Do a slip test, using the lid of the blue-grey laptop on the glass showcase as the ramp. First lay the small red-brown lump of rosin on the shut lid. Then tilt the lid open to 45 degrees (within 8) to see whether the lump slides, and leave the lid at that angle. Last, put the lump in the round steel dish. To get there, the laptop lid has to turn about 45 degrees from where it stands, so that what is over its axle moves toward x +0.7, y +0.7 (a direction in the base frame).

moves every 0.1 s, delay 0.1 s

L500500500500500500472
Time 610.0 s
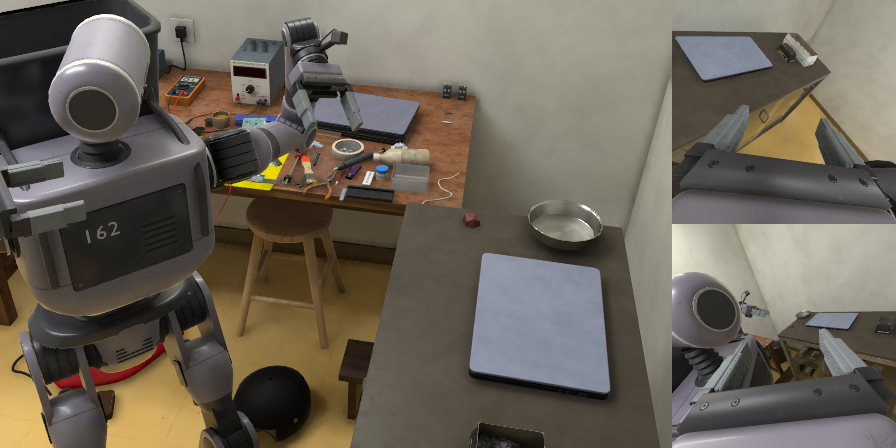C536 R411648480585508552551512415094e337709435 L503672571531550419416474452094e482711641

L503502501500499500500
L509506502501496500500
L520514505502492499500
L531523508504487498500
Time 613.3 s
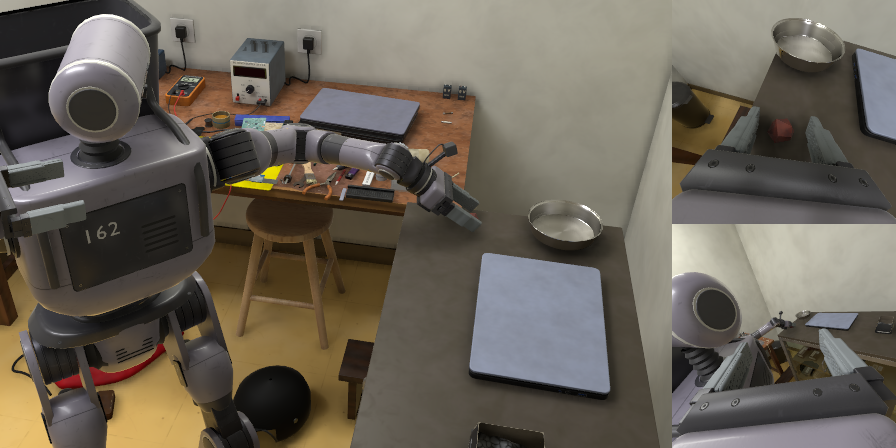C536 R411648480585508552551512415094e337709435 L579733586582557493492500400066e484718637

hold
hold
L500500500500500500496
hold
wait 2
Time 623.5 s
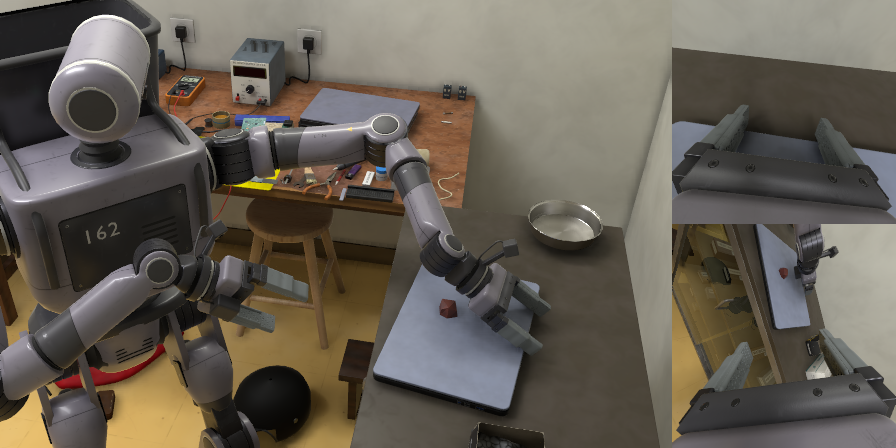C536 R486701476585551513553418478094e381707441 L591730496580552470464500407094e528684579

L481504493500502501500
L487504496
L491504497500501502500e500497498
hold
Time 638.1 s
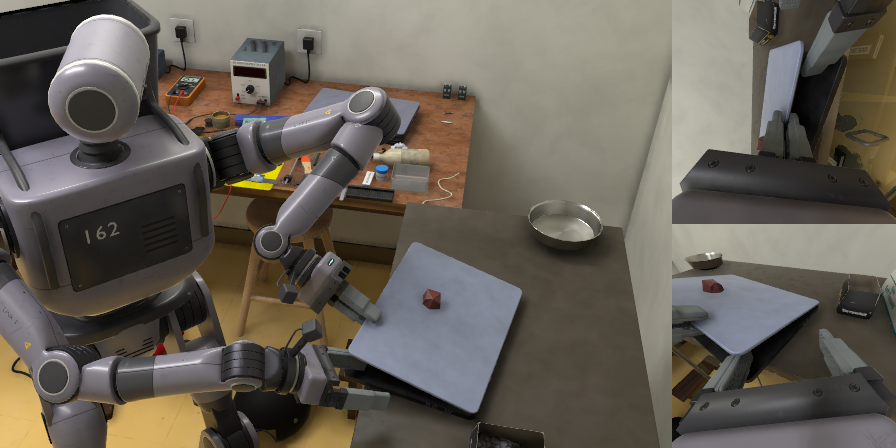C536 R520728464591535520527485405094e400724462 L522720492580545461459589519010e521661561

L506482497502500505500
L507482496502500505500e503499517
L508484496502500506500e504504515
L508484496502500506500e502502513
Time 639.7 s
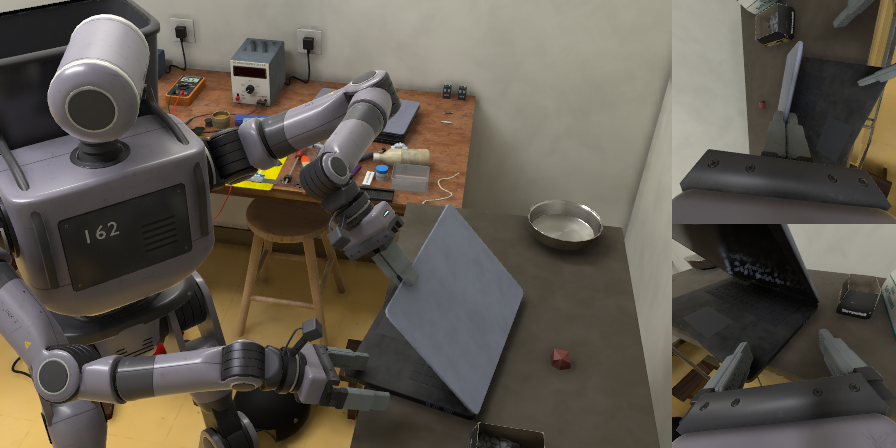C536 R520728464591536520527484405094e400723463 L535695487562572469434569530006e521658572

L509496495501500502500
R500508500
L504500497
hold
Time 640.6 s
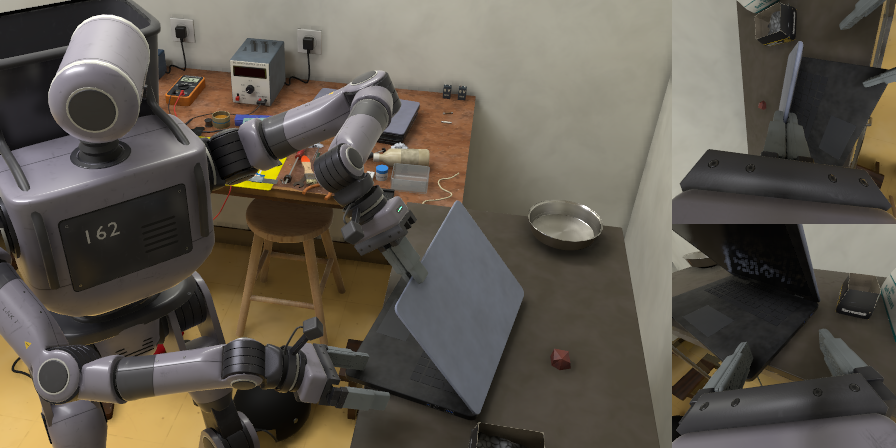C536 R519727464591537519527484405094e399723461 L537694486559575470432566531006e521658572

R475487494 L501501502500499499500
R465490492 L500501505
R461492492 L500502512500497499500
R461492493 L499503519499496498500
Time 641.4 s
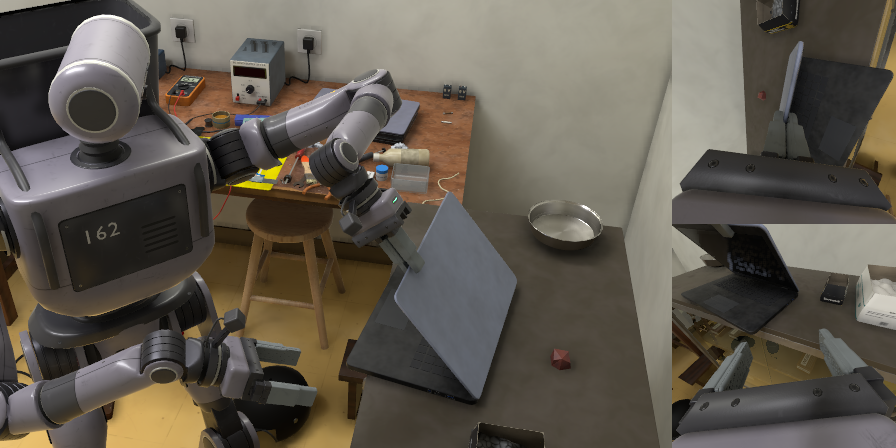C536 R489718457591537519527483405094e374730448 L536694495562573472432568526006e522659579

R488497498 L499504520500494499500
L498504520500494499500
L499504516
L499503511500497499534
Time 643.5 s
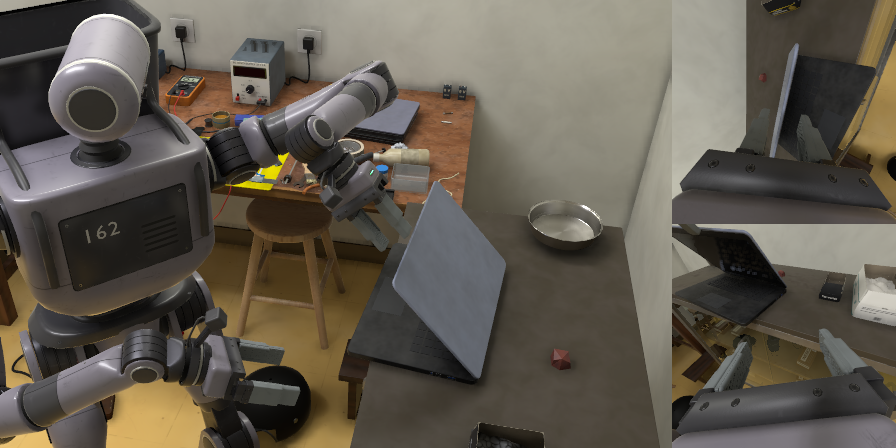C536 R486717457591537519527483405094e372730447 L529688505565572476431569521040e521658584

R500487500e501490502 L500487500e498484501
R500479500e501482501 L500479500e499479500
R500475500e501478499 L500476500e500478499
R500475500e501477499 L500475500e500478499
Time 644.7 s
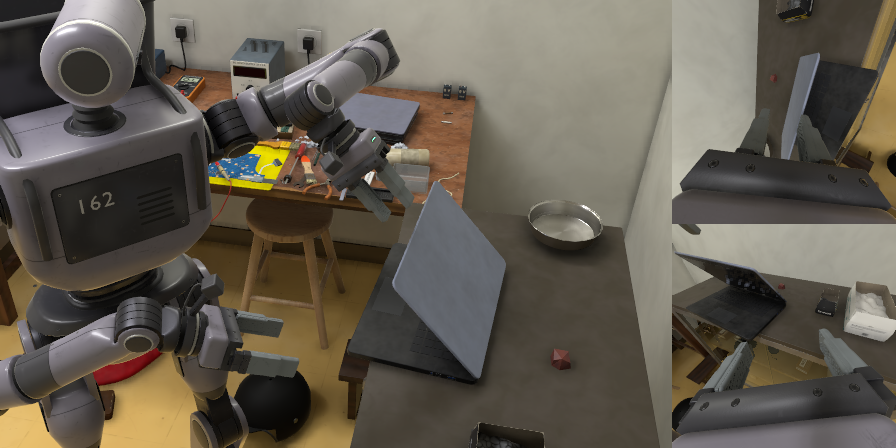C536 R486702457591537519527483405094e372716448 L529674505565572476431569521040e520642584

L505500499498497501500
L510500497495495503500
L516500496493492504500
L520500495491490505500
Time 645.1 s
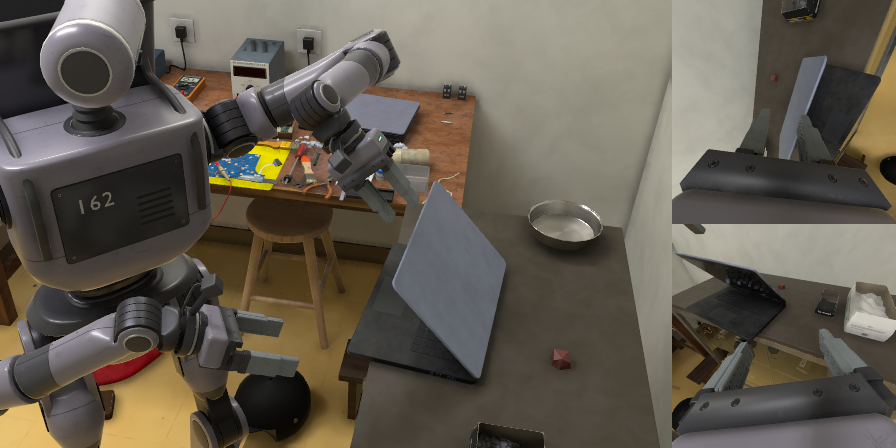C536 R486702457591537519527483405094e372716448 L533673504564573477427568511064e521643584

L522501494489488506500
L523501493488487506500
L524501493489487506500
L524503493489488506500
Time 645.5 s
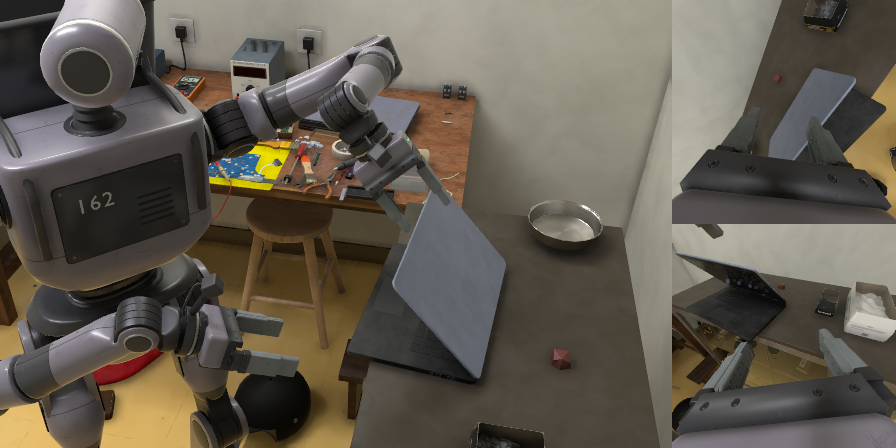C536 R486702457591537519527483405094e372716448 L543674502562575477422560486066e522646584

L525507493489488505500
L527510493489488505500
L527510493489488506500
L527510493489488506500
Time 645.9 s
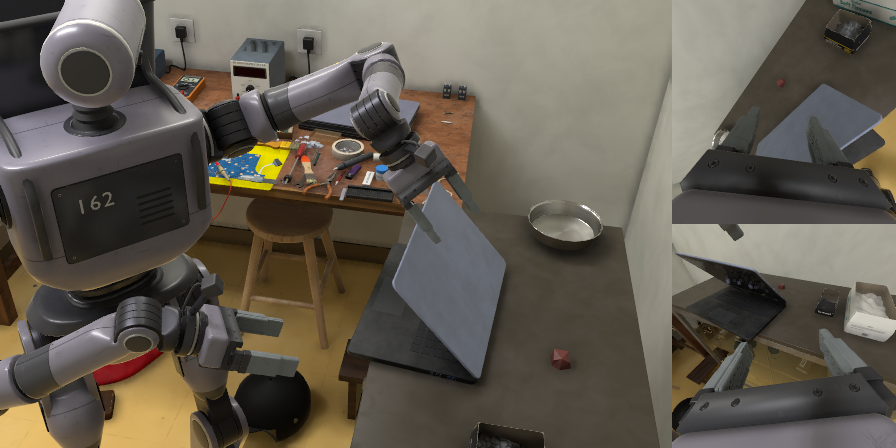C536 R486702457591537519527483405094e372716448 L555678498560576475421549462066e524649582

L526511492489488506500
L527511492489488506500e502504494
L529511492488487506500e502504493
L528511492488487505500e502504492
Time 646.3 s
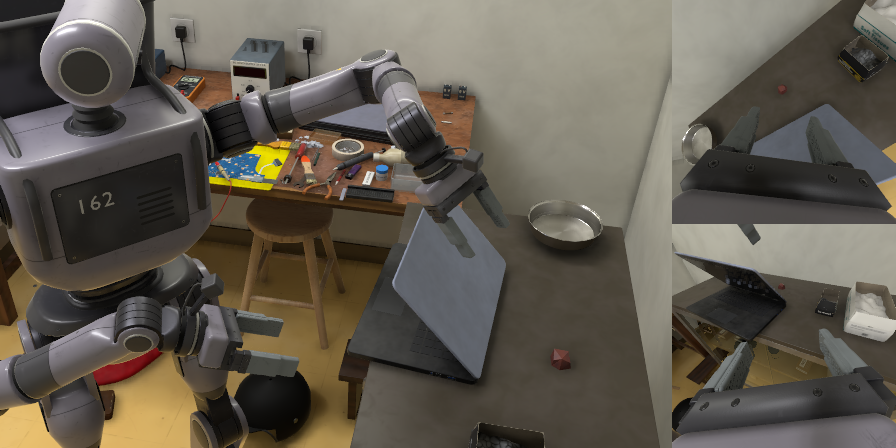C536 R486702457591537519527483405094e372716448 L567683495557578473427533440066e525651579

L527511492489488505500
L526511492490489505500
L526513492490489505500
L525516493490489505500
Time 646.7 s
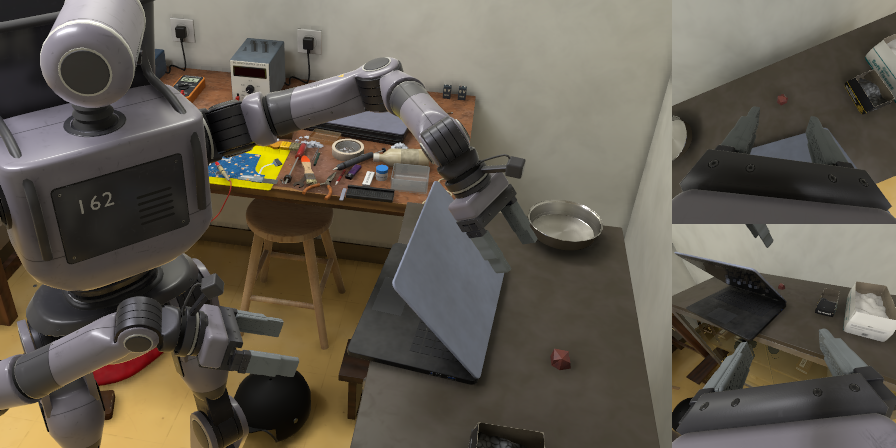C536 R486702457591537519527483405094e372716448 L578688491556578471437517424066e526654575

L521522495492491504500
L516529496494494503500
L513534496496496502500
L513536496496496501500
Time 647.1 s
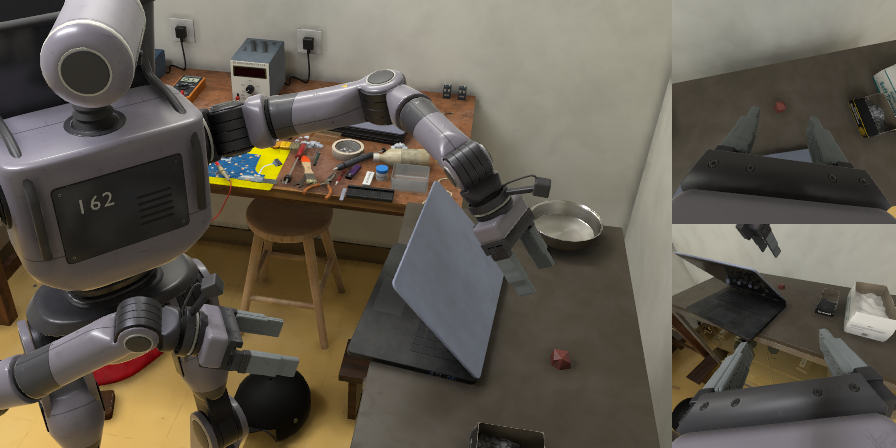C536 R486702457591537519527483405094e372716448 L586700489555578470445506417066e527659571

L512537496496497501500
L511534497497497502500
L509526498498497502500
L506519498498498501500e500504494
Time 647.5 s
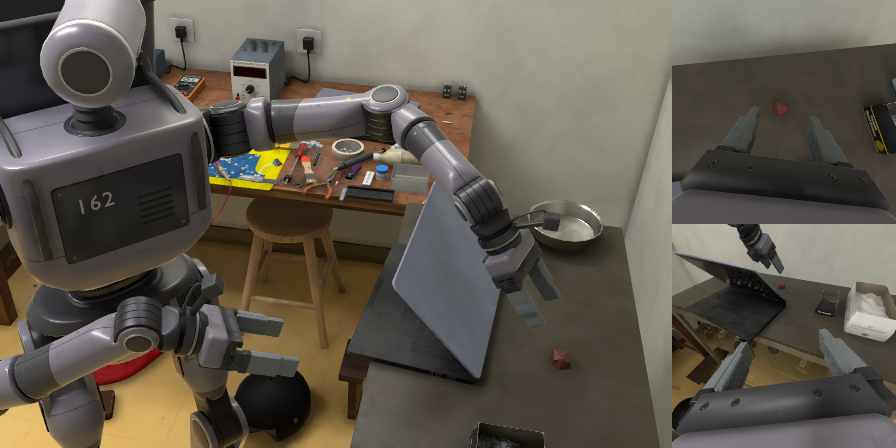C536 R486702457591537519527483405094e372716448 L591714488554578469449501414066e528665568

L503510499
L501503500
hold
hold
hold
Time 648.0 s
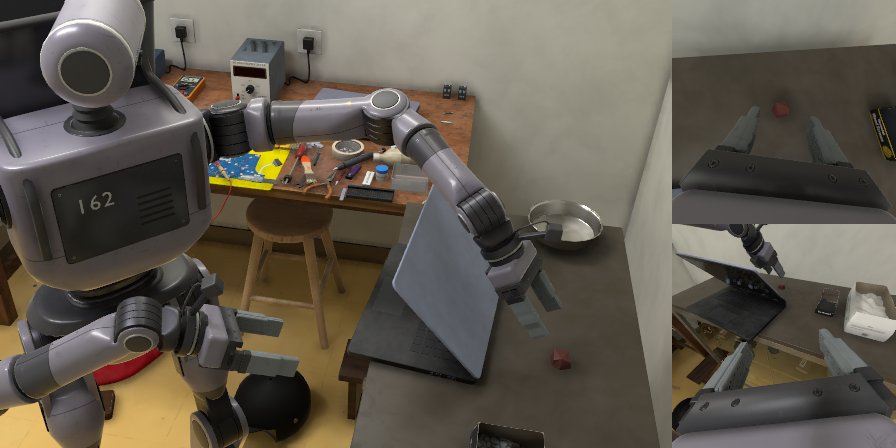C536 R486702457591537519527483405094e372716448 L592717487554578468450500414066e528665567

Le499494498
Le498489496
Le497486495
Le497487495
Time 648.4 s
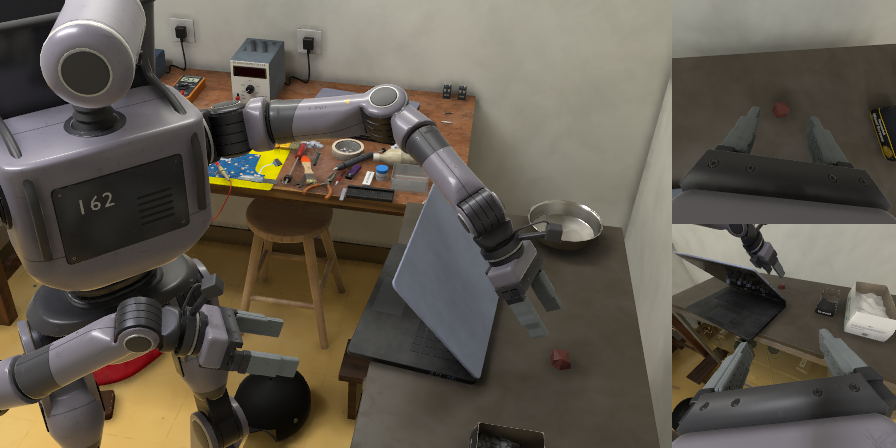C536 R486702457591537519527483405094e372716448 L592717487554578468450500414066e527661566

L500499500e497487494
Le496487494
hold
hold
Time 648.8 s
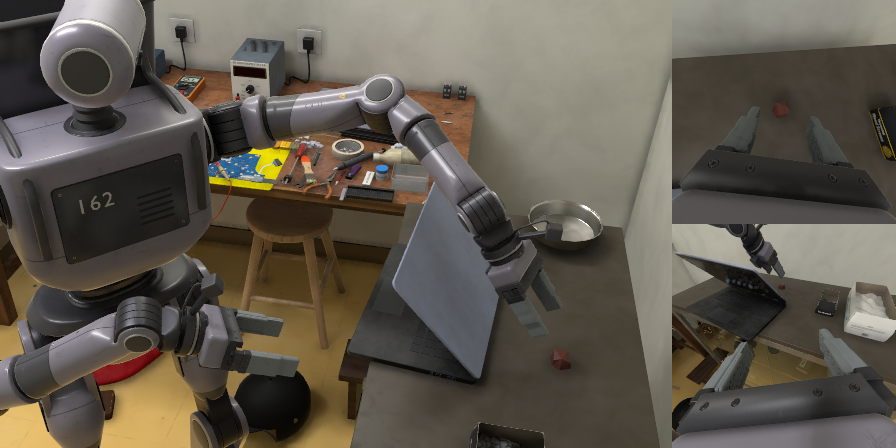C536 R486702457591537519527483405094e372716448 L592717487554578468450500414066e525656564

Le499497498
hold
hold
hold
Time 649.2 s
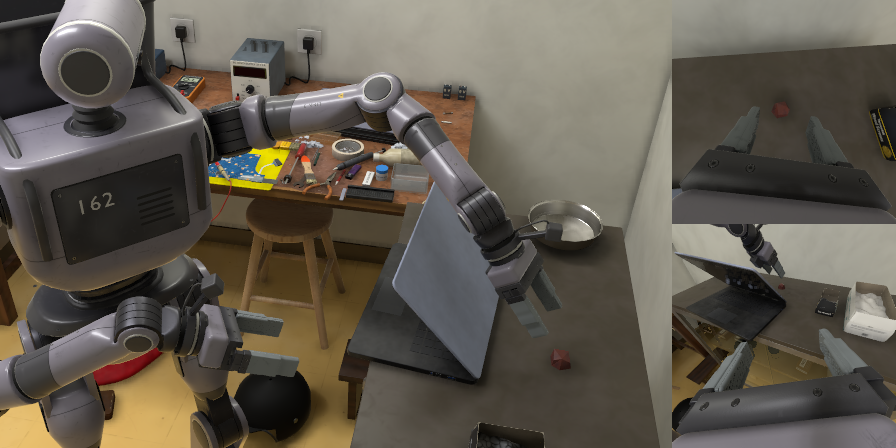C536 R486702457591537519527483405094e372716448 L592717487554578468450500414066e525655563

L504507499
L507514497e503515495
L511520494e504524491
L513524493e503527487
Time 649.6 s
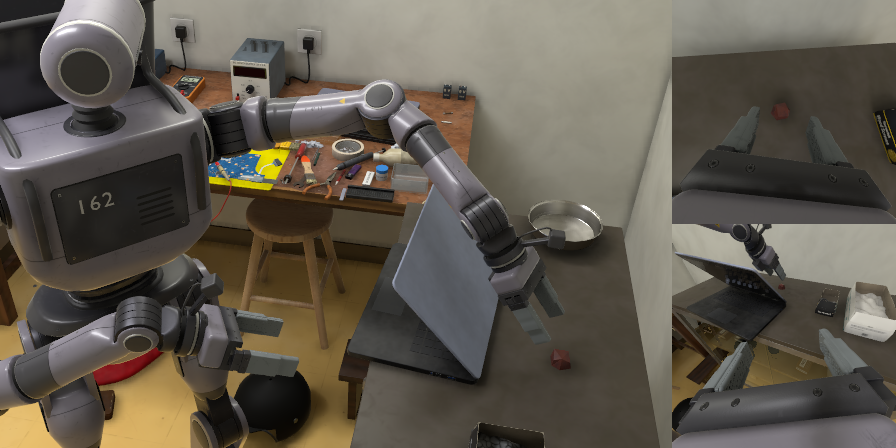C536 R486702457591537519527483405094e372716448 L595722486554578468450500414066e526661561

L513524493e501526485
L512522494e499522485
L510518494
L508514495
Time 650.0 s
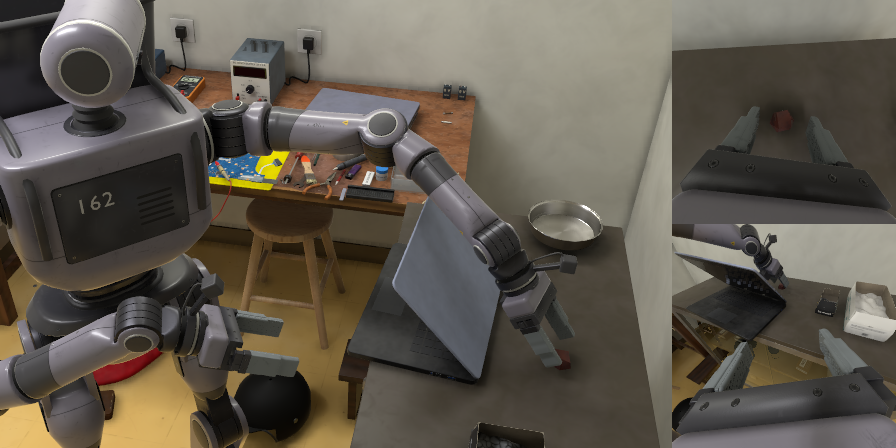C536 R486702457591537519527483405094e372715448 L600731483554578468450500414066e526671554

L505511496
L504507498
L503504499
hold
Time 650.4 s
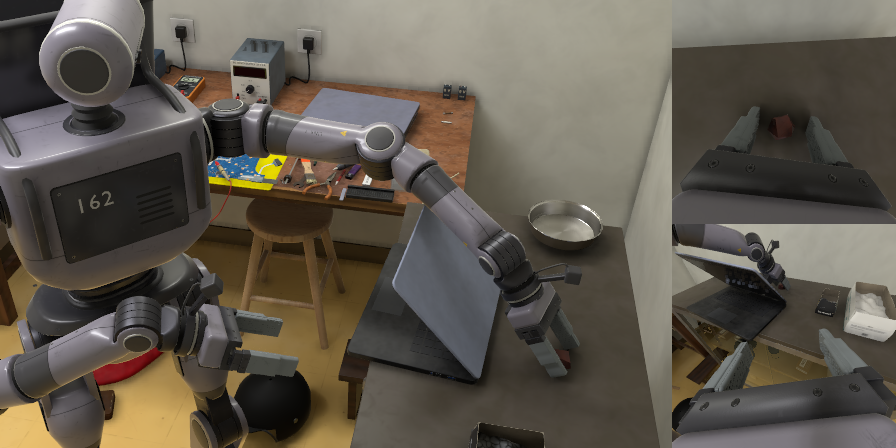C536 R485702457591537519527483405094e372715448 L602734482554578469450500413066e525674551

L502504499500500500496
hold
hold
L501504500
L501504499500500500496
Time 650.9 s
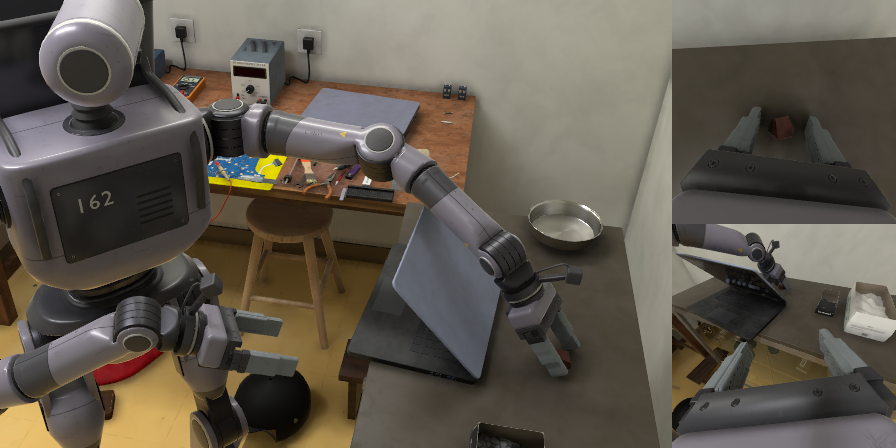C536 R486702457591537519527483405094e372716448 L602734482554578469450500413062e525674551

hold
L500504499500500500496
hold
L500504500500500500496
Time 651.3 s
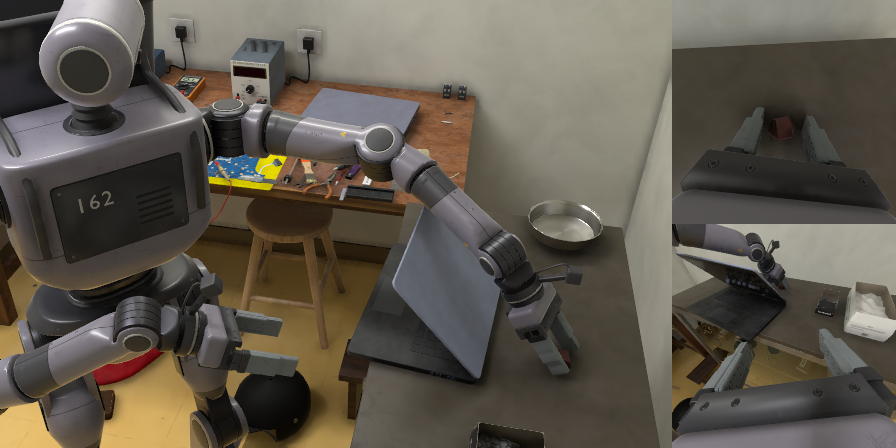C536 R486702457591537519527483405094e372716448 L602734482555578469450500413054e525674551

hold
L500504499500500501496
hold
L500504499500501500496
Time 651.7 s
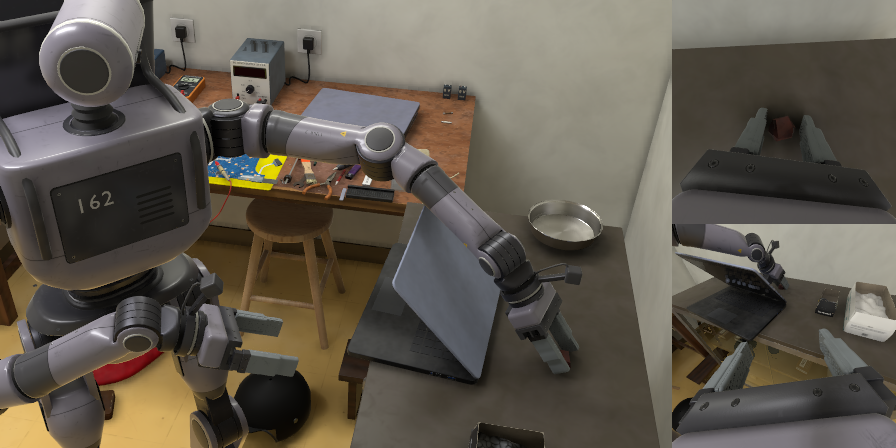C536 R486702457591537519527483405094e372715448 L602734482555578469450500413047e525674551

hold
L500504499500500500496
hold
L500504500500500501496
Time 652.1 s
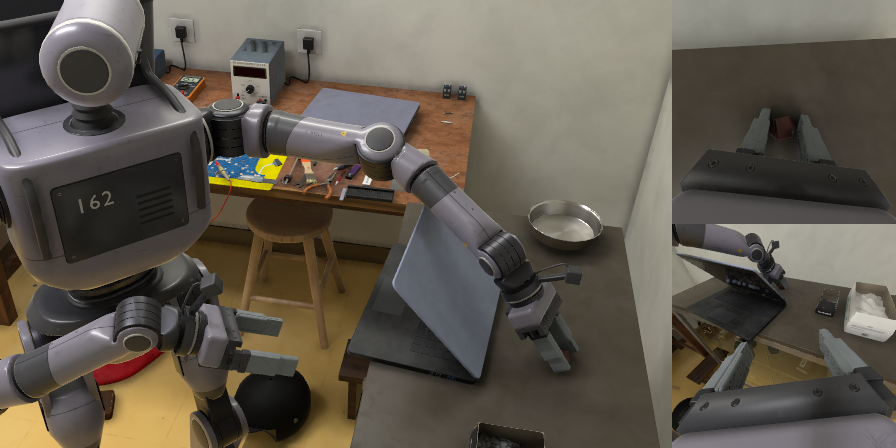C536 R486702457591537519527483405094e372715448 L602734482555577468450500413039e525674551

hold
L500504500501500501496
hold
L500504499500500500496
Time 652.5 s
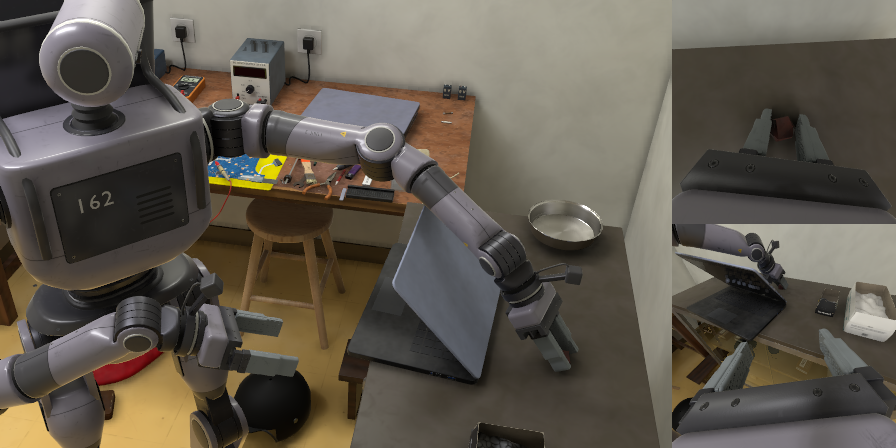C536 R486702457591537519527483405094e372715448 L602734482555578469450500413035e525674550

hold
hold
L499498500
L498490500
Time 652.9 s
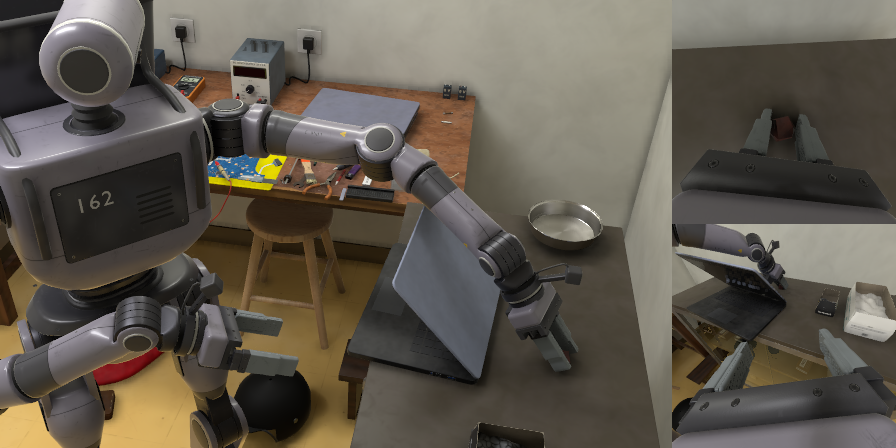C536 R486702457591537519527483405094e372716448 L602734482555577469450500413035e525674551

L497475502
L495465504
L497465508
L501472514500498500500
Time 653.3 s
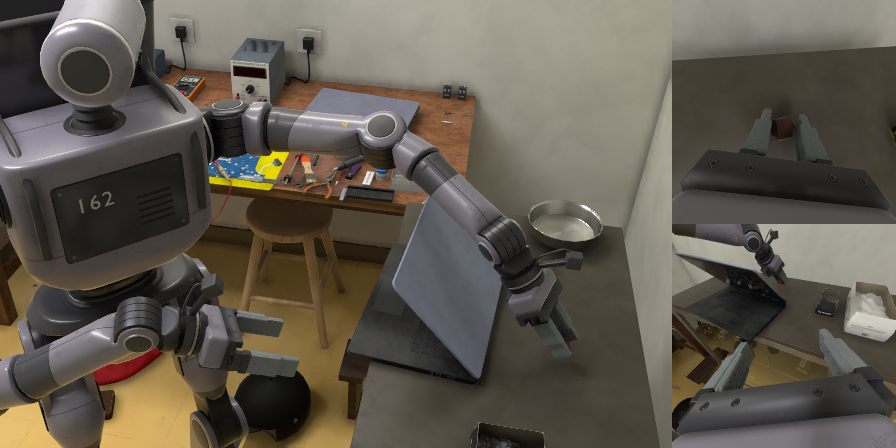C536 R486702457591537519527483405094e372715448 L600723483555578468450500413035e526667556

L507482526500496499500
L512490538500494499500e505498530
L516494546499492499500
L517496549499491499500
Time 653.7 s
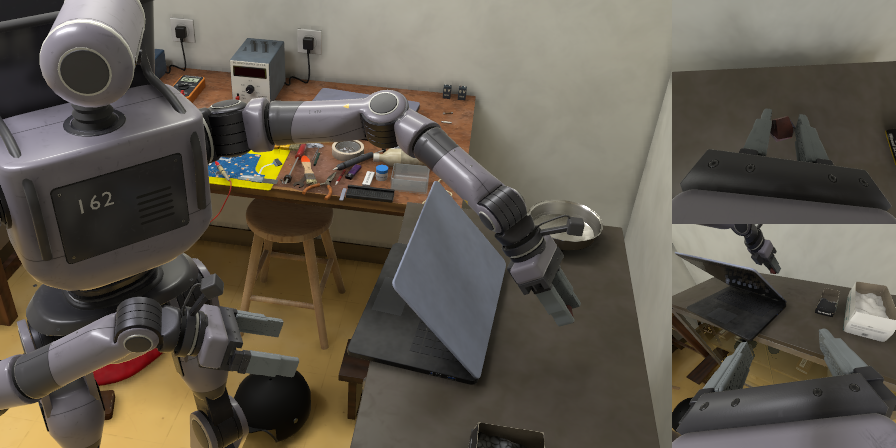C536 R486702457591537519527483405094e372716448 L604716496558577472456500410035e528664569

L517496549500492498500
L516496547500492498500
L515497546500492498500
L515498547500492499500
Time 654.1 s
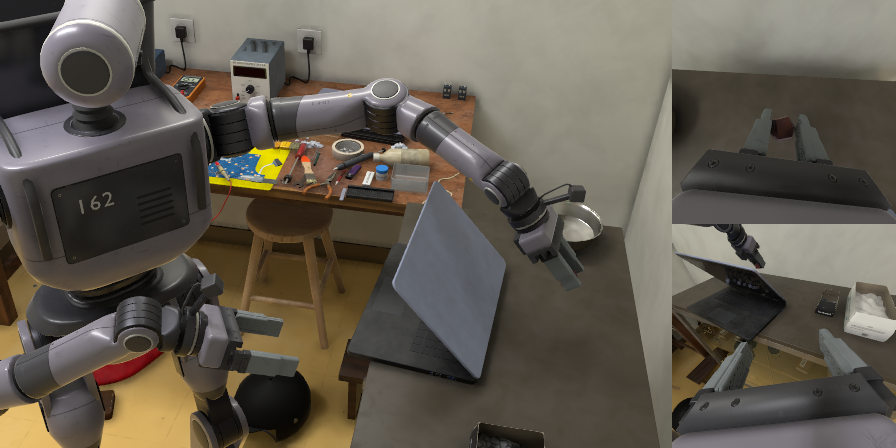C536 R486702457591537519527483405094e372716448 L611714517563575479468501405035e528665582

L514499549500492499500
L513501551500491498500
L510503550500492498500
L509503549500492498500
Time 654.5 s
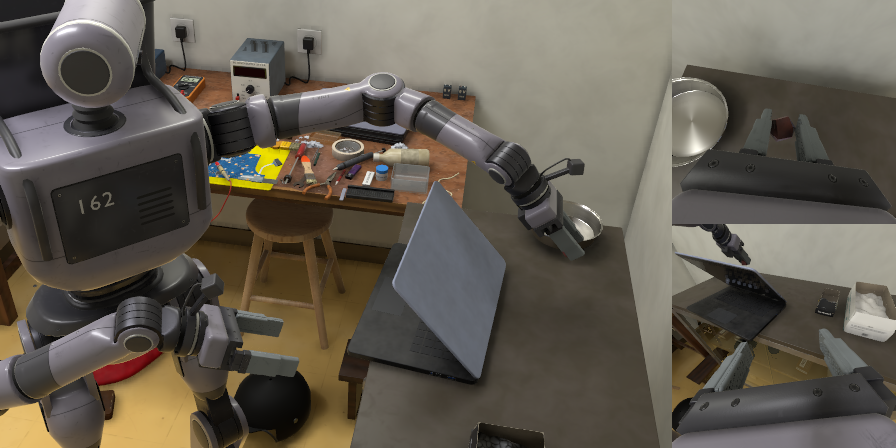C536 R486702457591537519527483405094e372716448 L617714539567574487480501402035e526668594

L509503548499492498500
L509503548499492498500
L510503550500492498500
L510503549500492499500
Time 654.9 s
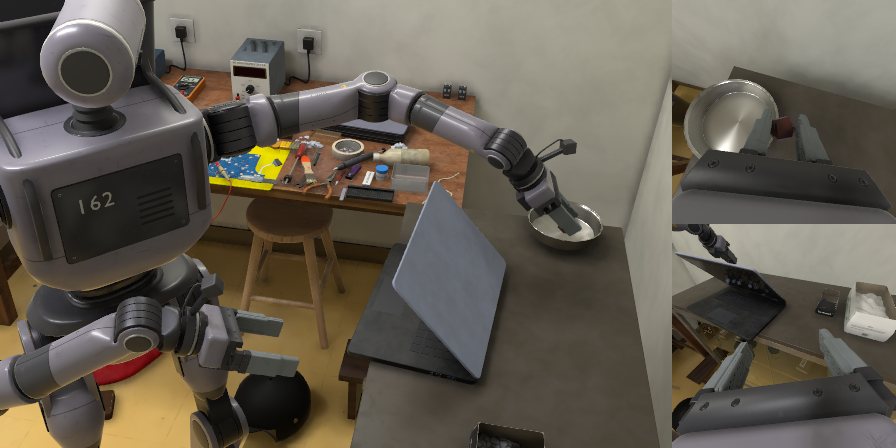C536 R486702457591537519527483405094e372716448 L621716560570572495492500400035e523672604

L507503538500493499500
L504502524500496499500
L502501512
hold
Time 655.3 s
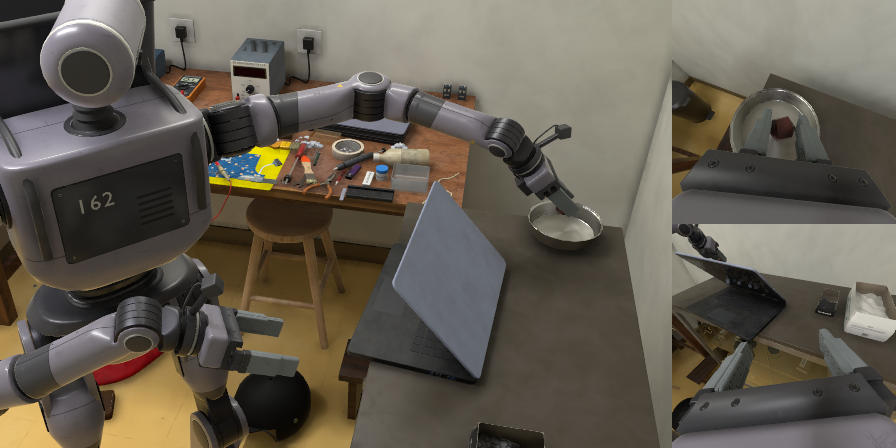C536 R486702457591537519527483405094e372716448 L623717575571571500500500400035e521674608

hold
hold
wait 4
L502505499
L504512499
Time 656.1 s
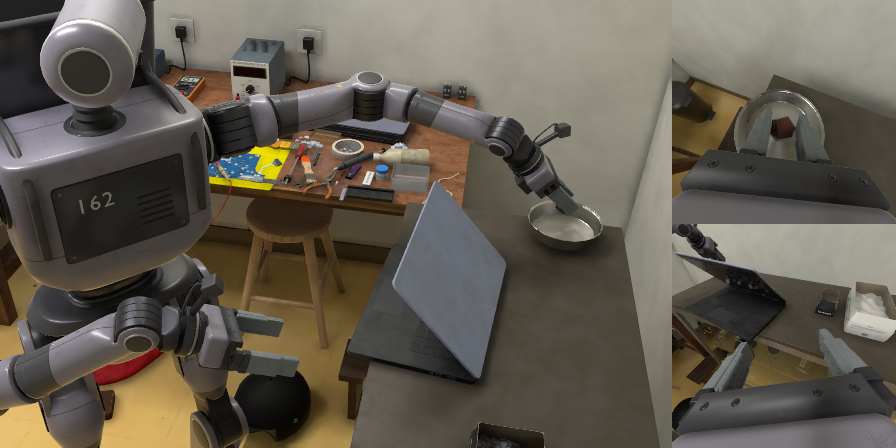C536 R486702457591537519527483405094e372716448 L624717575571571500500500400035e521674607

L506519500
L507523501
L506523500
L505519499
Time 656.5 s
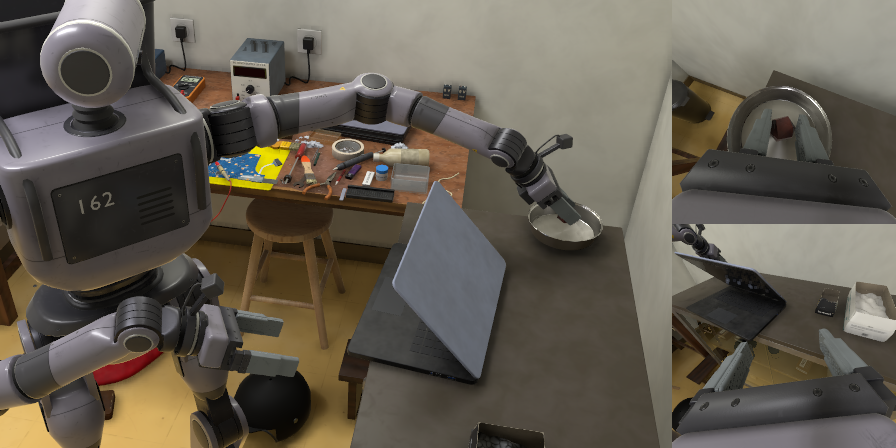C536 R486702457591537519527483405094e372716448 L626726575571571500500500400035e523674603

L502513500
L500507500500500500518
L500503500
hold
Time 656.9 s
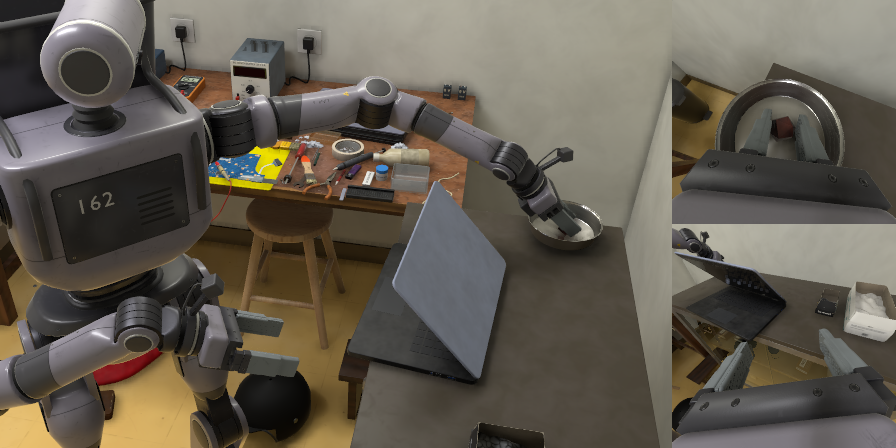C536 R486702457591537519527483405094e372716448 L627731575571571500500500400035e524675601

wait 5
L500501501
hold
hold
L498492501
L496482501
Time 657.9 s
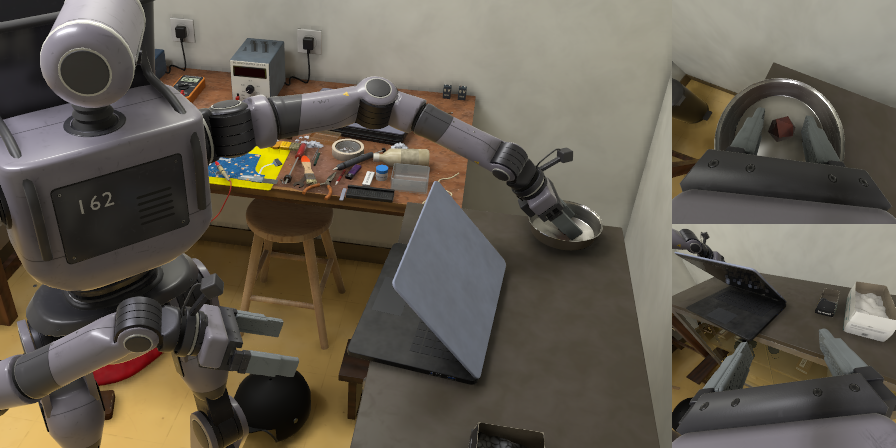C536 R486702457591537519527483405094e372716448 L627731575571571500500500400053e524675602

L495470500
L493464499501500500494
L488464499502502499500
L483467498505506499500
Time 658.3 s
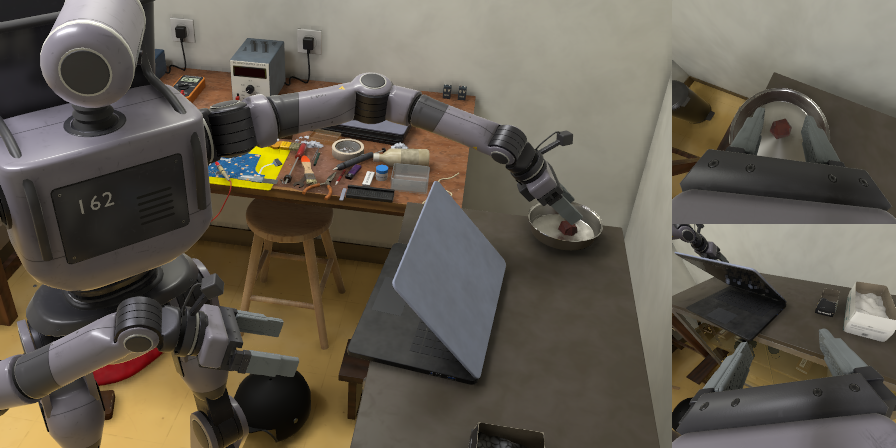C536 R486702457591537519527483405094e372716448 L624717575571571500500501400053e521674608

L477471497508511499497
L473474495510513498500
L471475495511514497500
L471475495511515498500
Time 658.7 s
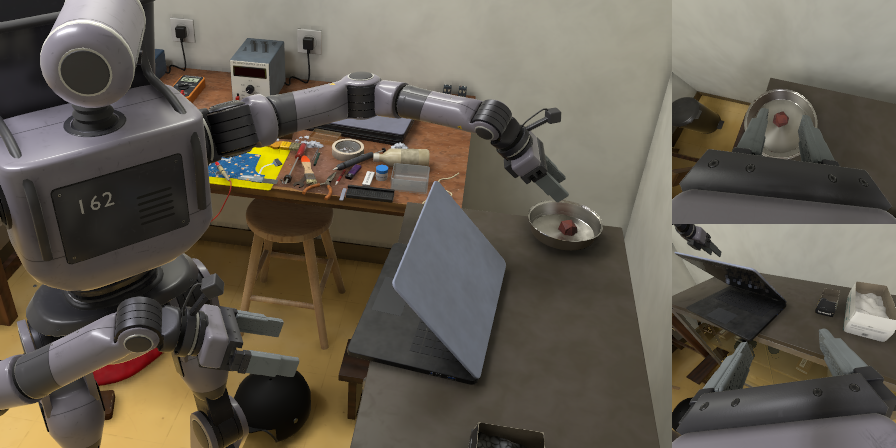C536 R486702457591537519527483405094e372716448 L614705573573569497484514402044e515679617

L471475495511515498500
L471476494511515498500
L471476494511515498500
L470476494511515498500
